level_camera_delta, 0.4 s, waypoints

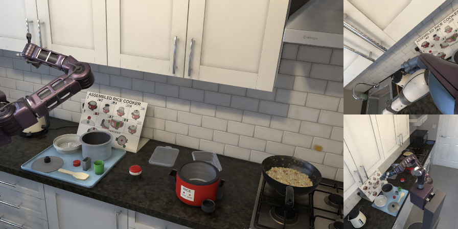R -662 412 1543, -83 22 51, 55 42 72, 81, tips 13 -10 103, 18 89 104, 3 90 105, -11 90 102, -24 88 86. Base. Camera 991, 2 40 92, 100 -5 0

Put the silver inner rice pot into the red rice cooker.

R475513468447476588500i500500500r500500500 B500500500
